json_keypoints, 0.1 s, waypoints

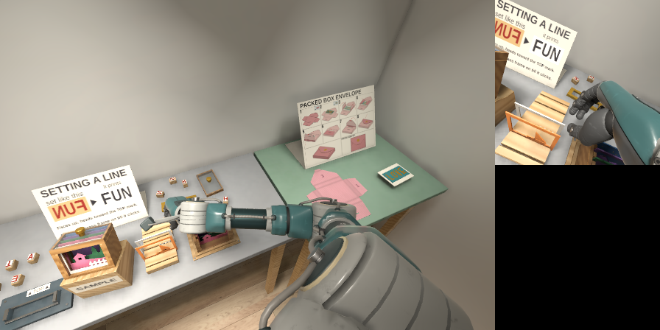R 537 -174 131, 21 24 -95, 91 -41 10, 13, tips 15 33 125, 24 61 125, 7 60 125, -10 41 66, -22 39 59. Base. Camera 107 -64 775, 47 -51 -72, -74 -68 0
{"arm": {"points": [511.2, -203.2, 244.2, 521.8, -167.3, 129.0, 551.4, -180.7, 132.2], "thumb": [14.8, 32.7, 124.5], "index": [23.7, 60.5, 125.2], "middle": [6.7, 60.2, 124.8], "ring": [-10.2, 40.7, 65.7], "little": [-21.6, 38.7, 59.4]}, "base": [0.0, 0.0, 0.000]}

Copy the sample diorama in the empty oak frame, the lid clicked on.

{"arm": {"points": [520.7, -173.8, 237.0, 530.6, -138.8, 121.4, 561.1, -152.5, 124.7], "thumb": [14.5, 32.2, 124.7], "index": [23.7, 59.8, 125.2], "ring": [-10.2, 40.7, 65.8], "little": [-21.4, 38.6, 59.4]}, "base": [-0.1, -0.4, 0.000]}
